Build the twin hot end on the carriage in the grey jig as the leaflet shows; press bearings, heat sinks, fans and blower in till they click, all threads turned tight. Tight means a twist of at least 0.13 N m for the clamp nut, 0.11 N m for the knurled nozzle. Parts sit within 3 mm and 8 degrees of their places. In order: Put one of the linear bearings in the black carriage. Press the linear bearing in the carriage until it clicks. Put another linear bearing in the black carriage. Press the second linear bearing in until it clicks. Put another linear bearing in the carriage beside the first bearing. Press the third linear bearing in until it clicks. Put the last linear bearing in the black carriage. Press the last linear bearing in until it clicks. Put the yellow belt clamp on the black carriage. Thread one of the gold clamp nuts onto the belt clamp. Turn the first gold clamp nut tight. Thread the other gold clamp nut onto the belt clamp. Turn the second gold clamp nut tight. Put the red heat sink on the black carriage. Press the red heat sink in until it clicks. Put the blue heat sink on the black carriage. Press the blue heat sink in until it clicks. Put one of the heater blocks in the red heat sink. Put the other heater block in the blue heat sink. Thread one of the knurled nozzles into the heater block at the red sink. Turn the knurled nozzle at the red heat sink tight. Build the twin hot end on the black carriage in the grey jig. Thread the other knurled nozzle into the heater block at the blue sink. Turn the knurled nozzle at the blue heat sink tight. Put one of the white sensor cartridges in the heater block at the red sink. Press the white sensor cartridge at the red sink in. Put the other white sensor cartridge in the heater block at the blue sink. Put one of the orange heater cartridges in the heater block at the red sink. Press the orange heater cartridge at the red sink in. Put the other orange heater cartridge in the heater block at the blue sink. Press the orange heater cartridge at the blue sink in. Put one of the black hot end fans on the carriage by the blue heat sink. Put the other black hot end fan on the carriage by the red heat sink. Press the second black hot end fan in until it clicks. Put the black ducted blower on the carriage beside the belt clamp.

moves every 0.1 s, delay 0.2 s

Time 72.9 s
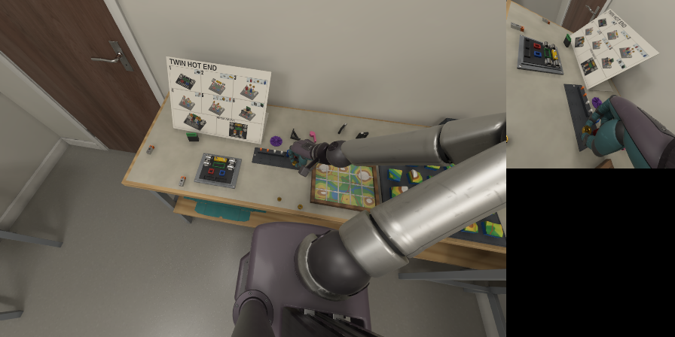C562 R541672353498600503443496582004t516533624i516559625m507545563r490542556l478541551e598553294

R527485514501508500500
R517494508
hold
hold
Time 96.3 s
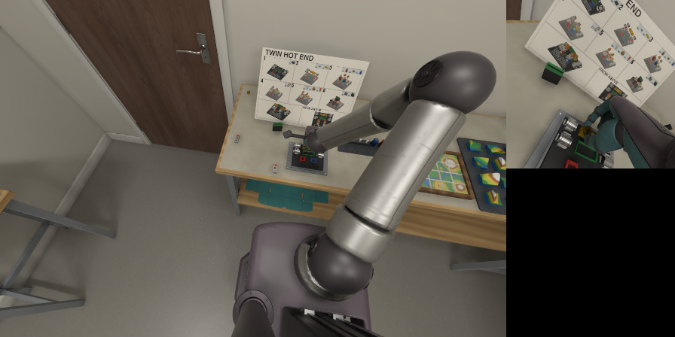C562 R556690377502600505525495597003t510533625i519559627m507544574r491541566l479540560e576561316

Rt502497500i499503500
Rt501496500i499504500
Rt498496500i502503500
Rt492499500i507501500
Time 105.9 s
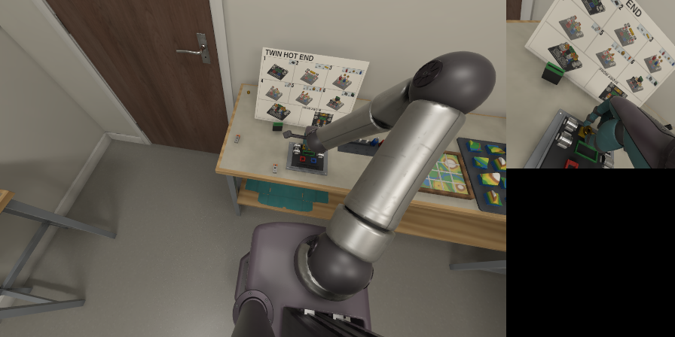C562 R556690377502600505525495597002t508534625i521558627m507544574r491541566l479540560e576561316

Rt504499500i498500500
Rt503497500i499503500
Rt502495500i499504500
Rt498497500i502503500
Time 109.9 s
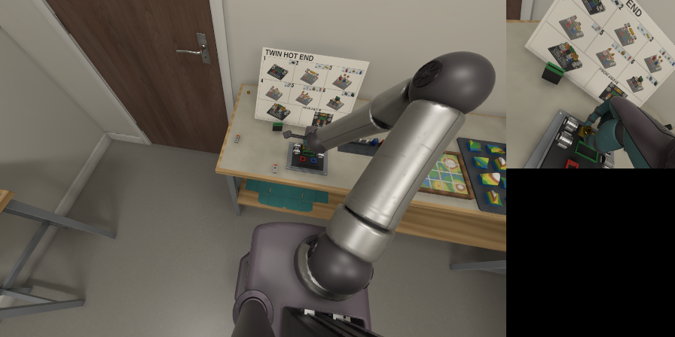C562 R556690377502600505525495597003t510533625i518559627m507544574r491541566l479540560e576561316

Rt503496500i499504500
Rt501495500i499504500
Rt496497500i502503500
Rt490500500i508500500
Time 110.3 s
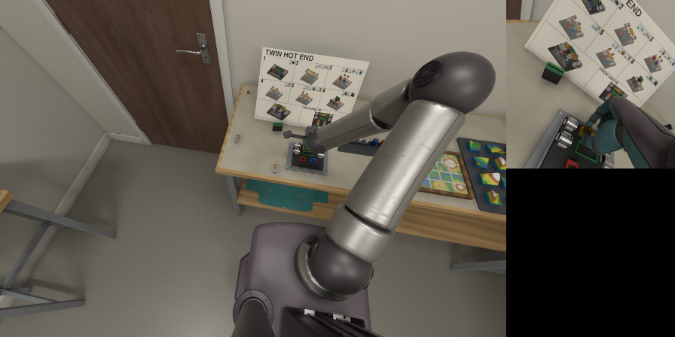C562 R556690377502600505525495597007t515531625i516562627m507544574r491541566l479540560e576561316

Rt487505500i512496500
Rt488507500i511494500
Rt495507500i505493499
Rt502508500i499492499
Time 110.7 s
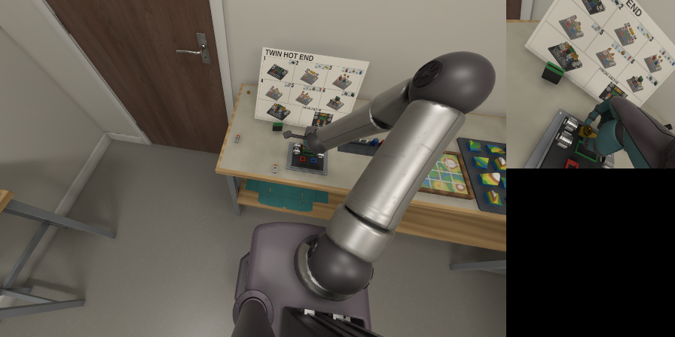C562 R556690377502600505525495597009t507529625i523563627m507544574r491541566l479540560e576561316

Rt507509499i495491498
Rt508506500i496494499
Ri497496499
Rt507503499i497496498
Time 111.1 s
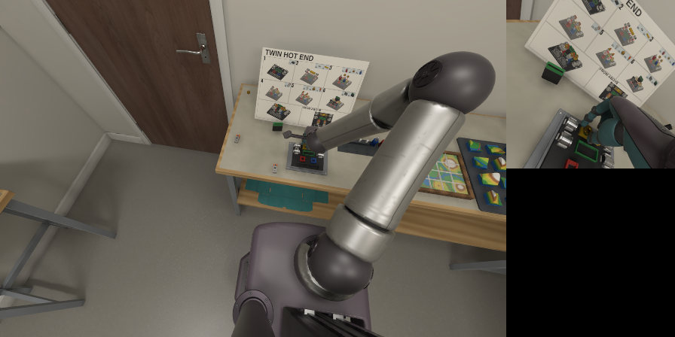C562 R556690377502600505525495597000t503537625i526555626m507544574r491541566l479540560e576561316

Rt507503499i496496498
Rt508503499i495496498
Rt509504499i495496498
Rt509505498i495495498
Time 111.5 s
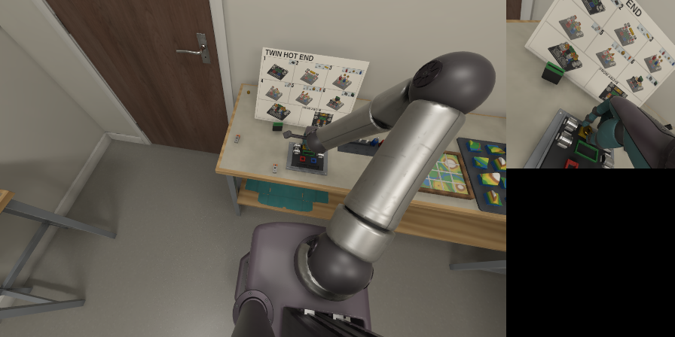C562 R556690377502600505525495597000t505536625i524556626m507544574r491541566l479540560e576561316

Rt509506498i496494498
Rt508507498
Rt505500500i499500500
Rt503497500i499502500
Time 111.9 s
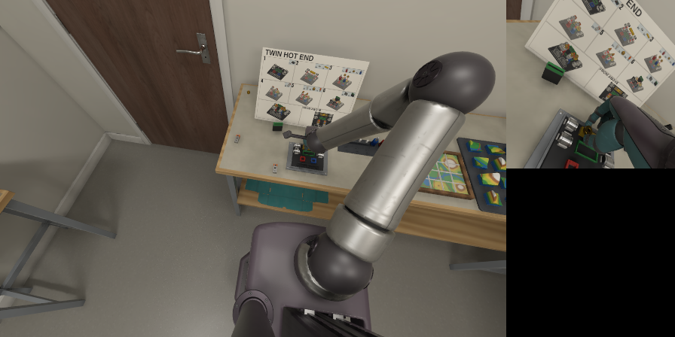C562 R556690377502600505525495597004t511533625i517560627m507544574r491541566l479540560e576561316

Rt502495500i500504500
Rt499496500i501503500
Rt493499500i506501500
Rt488503500i511498500
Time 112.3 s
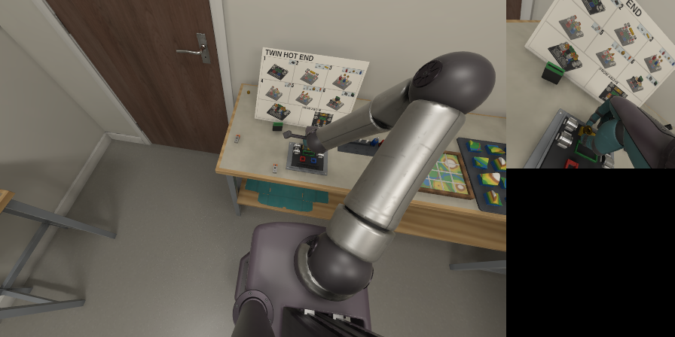C562 R556690377502600505525495597008t516530625i515562627m507544574r491541566l479540560e576561316

Rt487506500i512494500
Rt492507499i507493499
Rt499508500i501493499
Rt505509499i496492498
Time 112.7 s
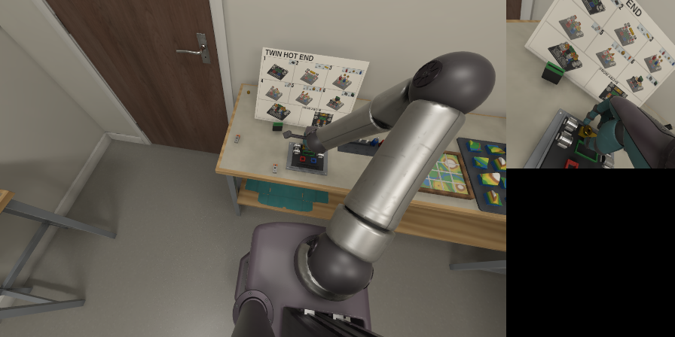C562 R556690377502600505525495597007t505530626i526562627m507544574r491541566l479540560e576561316

Rt507508499i495492498
Rt506504500i496495499
Rt506503500i497496499
Rt507503499i497496498
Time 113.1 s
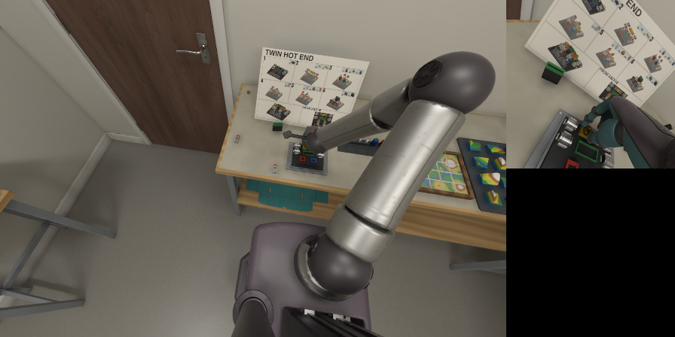C562 R556690377502600505525495597000t504537625i526555626m507544574r491541566l479540560e576561316

Rt508503499i496497498
Rt509504499i495497498
Rt509504499i495496498
Rt509505498i495495498
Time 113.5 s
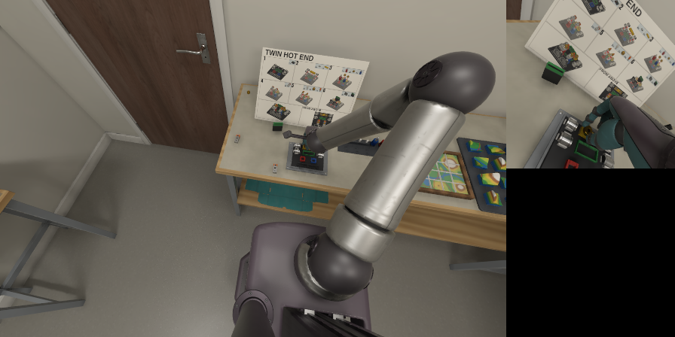C562 R556690377502600505525495597000t505536625i524556626m507544574r491541566l479540560e576561316

Rt509506498
hold
Rt503499500i499501500
Rt501496500i499504500
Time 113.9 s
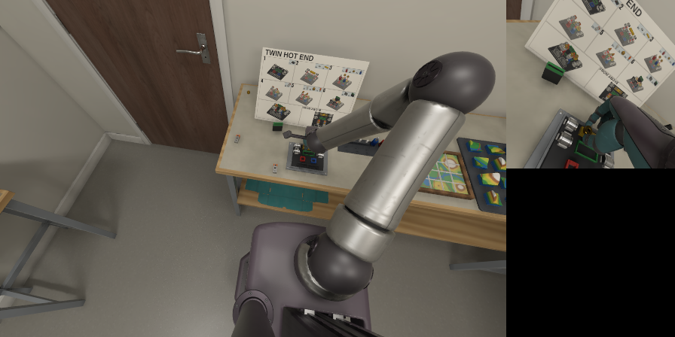C562 R556690377502600505525495597004t512533625i517560627m507544574r491541566l479540560e576561316

Rt500495500
Rt496497500i504502500
Rt490501500i509499500
Rt487505500i512496500
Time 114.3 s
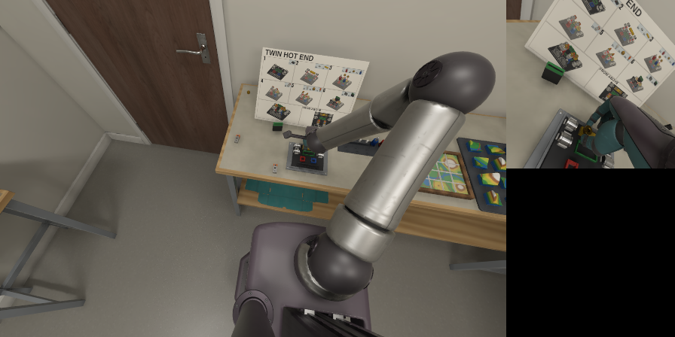C562 R556690377502600505525495597009t515530625i515563626m507544574r491541566l479540560e576561316

Rt490507500i510494500
Rt496508499i504493499
Rt503508500i498492499
Rt506508499i495492498
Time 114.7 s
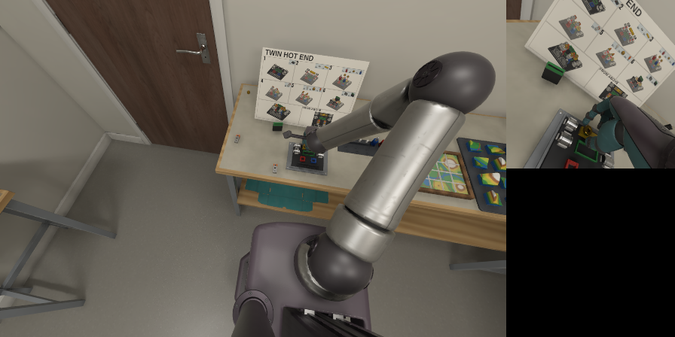C562 R556690377502600505525495597005t503532625i527560627m507544574r491541566l479540560e576561316

Rt507505500
Ri497496499
Rt507503499i497496498
Rt508503499i496496498
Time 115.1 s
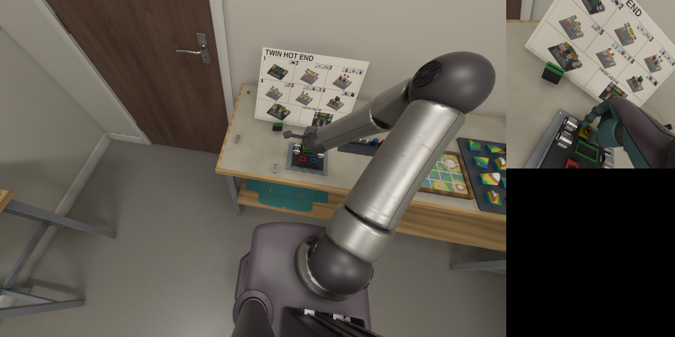C562 R556690377502600505525495597000t504537625i525555626m507544574r491541566l479540560e576561316

Rt509503499i495497498
Rt509504499i495496498
Rt509505498i495495498
Rt509506498i496494498
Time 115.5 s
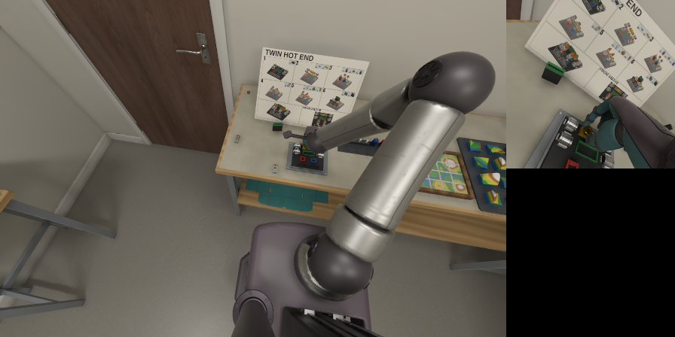C562 R556690377502600505525495597000t506535625i523557626m507544574r491541566l479540560e576561316

hold
Rt504499500i498500500
Rt502497500i499503500
Rt502495500i500504500
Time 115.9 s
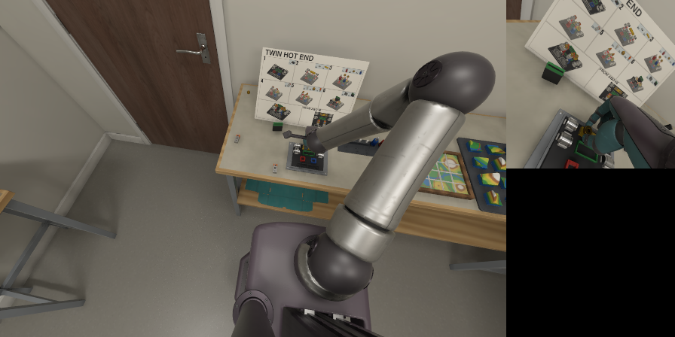C562 R556690377502600505525495597004t514533625i516560627m507544574r491541566l479540560e576561316

Rt498497500i502503500
Rt492499500i507501500
Rt487504500i511497500
Rt487506500i511494500
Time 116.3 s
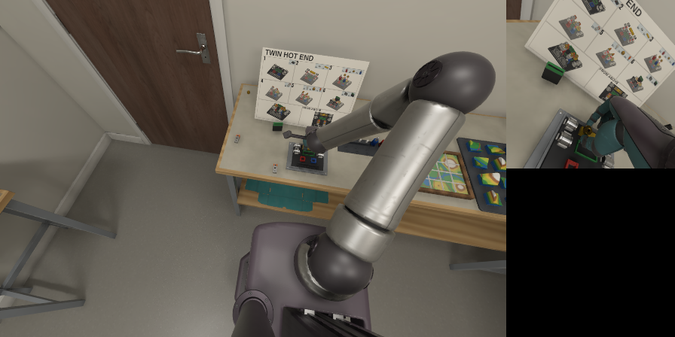C562 R556690377502600505525495597009t516529625i515563627m507544574r491541566l479540560e576561316

Rt493507500i506493500
Rt501508500i500492499
Rt506509499i496492498
Rt507508499i495492498
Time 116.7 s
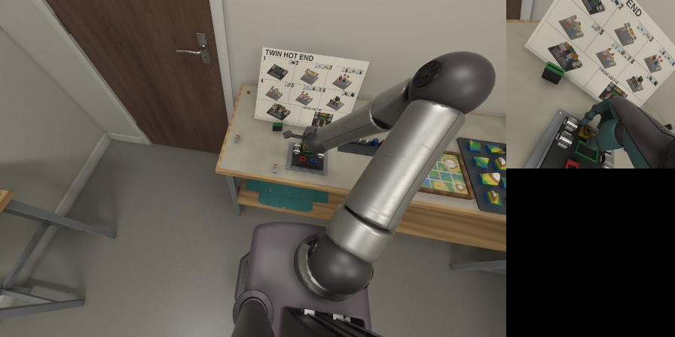C562 R556690377502600505525495597004t501533625i528559627m507544574r491541566l479540560e576561316

Rt507504500i497496499
Ri497496499
Rt508503499i497496498
Ri496497498
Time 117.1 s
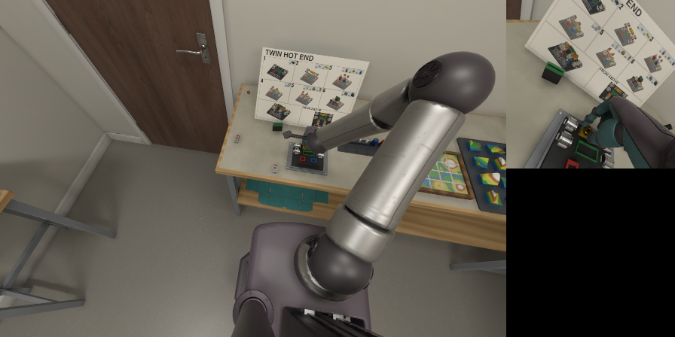C562 R556690377502600505525495597000t504537625i525555627m507544574r491541566l479540560e576561316

Rt509504499i495496498
Rt509505498i495496498
Rt509505498i495495498
Rt509506498
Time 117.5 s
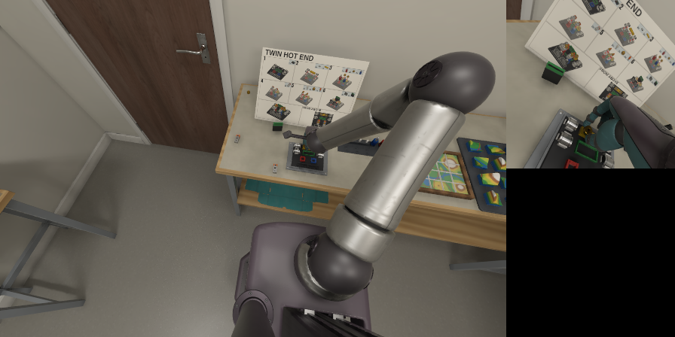C562 R556690377502600505525495597001t507535625i521558627m507544574r491541566l479540560e576561316

hold
Rt503498500i499502500
Rt501495500i499504500
Rt499495500i500504500
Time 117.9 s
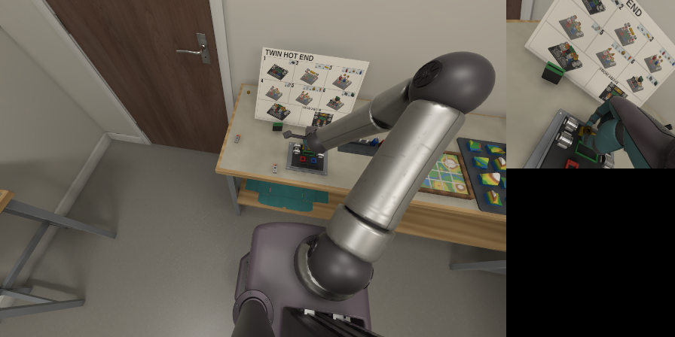C562 R556690377502600505525495597004t515533625i516560627m507544574r491541566l479540560e576561316

Rt494498500i505502500
Rt489502500i510498500
Rt487506500i512495500
Rt491507500i509493500
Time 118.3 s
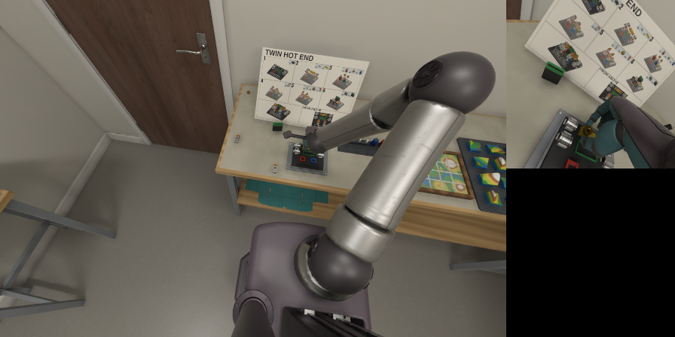C562 R556690377502600505525495597011t514528625i516564627m507544574r491541566l479540560e576561316

Rt498508499i503493499
Rt504508499i497492498
Rt507508499i495492498
Rt507504500i496495499
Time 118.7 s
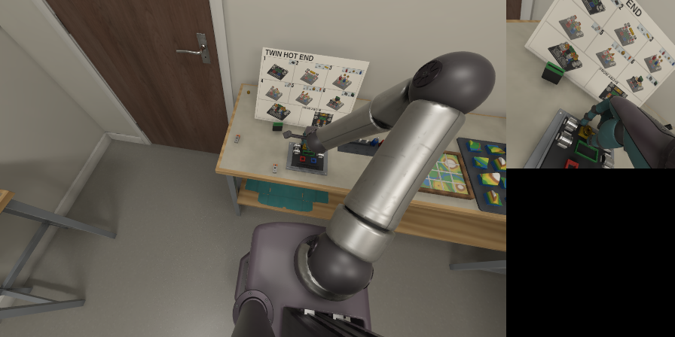C562 R556690377502600505525495597001t502535625i528557627m507544574r491541566l479540560e576561316

Ri497496499
Rt507503499i497496498
R500500499t508503499i496496498
Rt509503499i495496498
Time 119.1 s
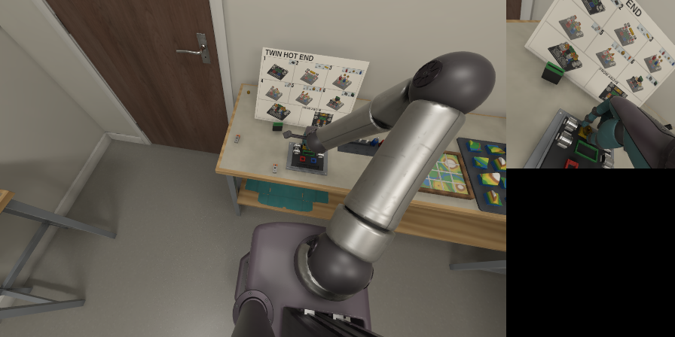C562 R556690377502600505525495597000t505537625i525555627m507544574r491541566l479540560e576561316

Rt509504499i494496498
Rt509505499i495495498
Rt509506498
Ri498493498
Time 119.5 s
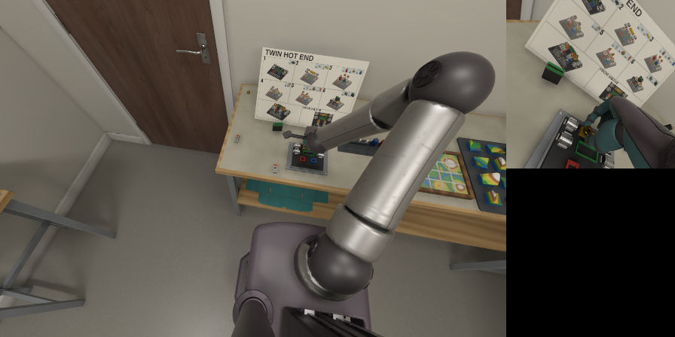C562 R556690377502600505525495597002t508534625i521558627m507544574r491541566l479540560e576561316

Rt504499500i499501500
Rt502496500i499504500
Rt501495500i499504500
Rt497497500i503503500
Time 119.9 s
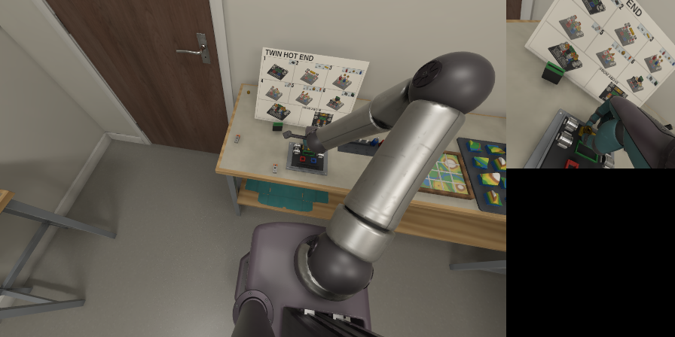C562 R556690377502600505525495597005t515532625i515560627m507544574r491541566l479540560e576561316

Rt491500500i508500500
Rt487505500i512496500
Rt488507500i511494500
Rt495507499i505493499
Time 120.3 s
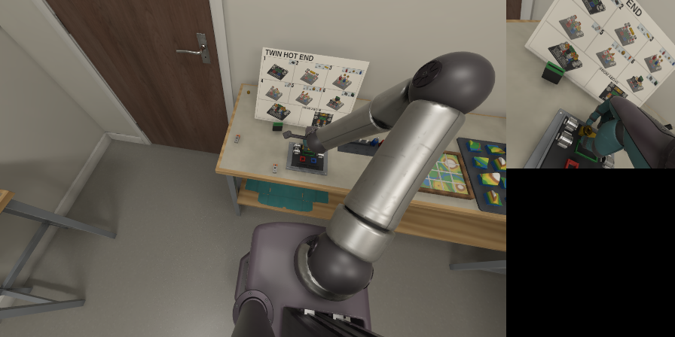C562 R556690377502600505525495597011t512528625i518564627m507544574r491541566l479540560e576561316

Rt502508500i499492499
Rt506508499i495491498
Rt507505500i495494499
hold
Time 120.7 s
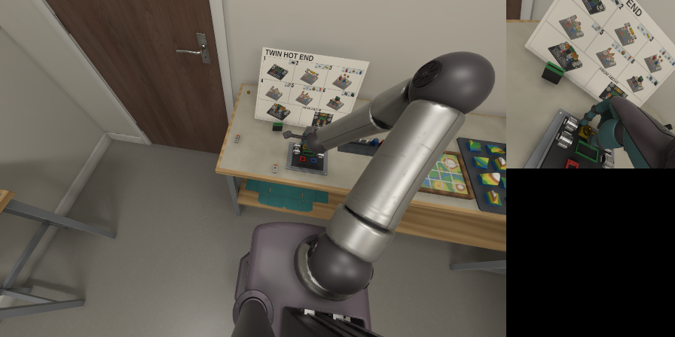C562 R556690377502600505525495597000t502536625i528556626m507544574r491541566l479540560e576561316

Rt507503499i497496498
Ri497496498
Rt509503499i496497498
Rt509504499i495496498
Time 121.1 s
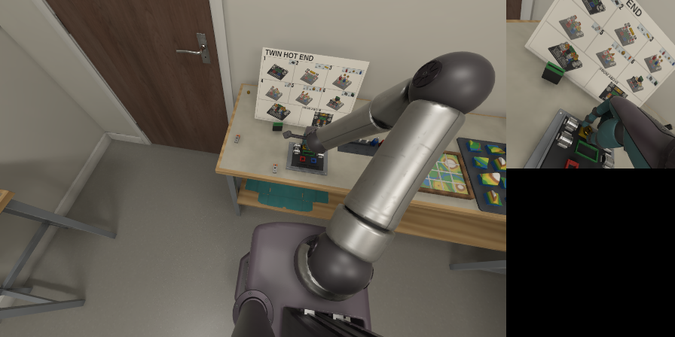C562 R556690377502600505525495597000t504537625i524555627m507544574r491541566l479540560e576561316

Rt510505499i495496498
Rt509506498i495494498
hold
Rt504500500i498500500
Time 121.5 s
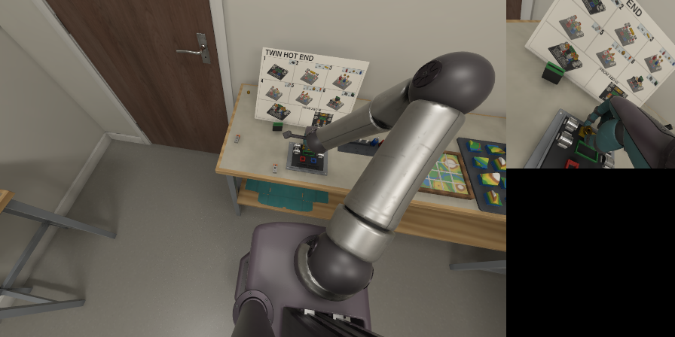C562 R556690377502600505525495597003t510534625i519559627m507544574r491541566l479540560e576561316

Rt503497500i500502500
Rt502495500i500504500
Rt499496500i501503500
Rt493498500i506501500
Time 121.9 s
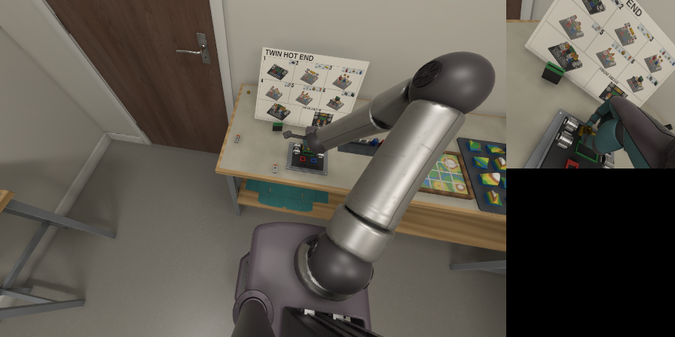C562 R556690377502600505525495597006t515532625i515561627m507544574r491541566l479540560e576561316

Rt488503500i511497500
Rt487506500i512494500
Rt492508499i507493499
Rt499508500i501493499
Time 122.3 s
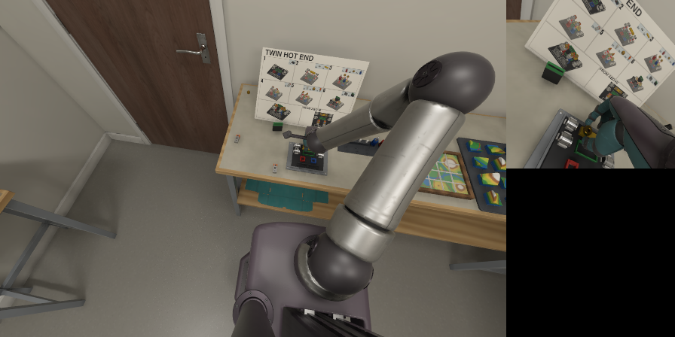C562 R556690377502600505525495597010t509528625i521563627m507544574r491541566l479540560e576561316

Rt505509499i496492498
Rt507508499i495492498
Rt507504500i496496499
hold
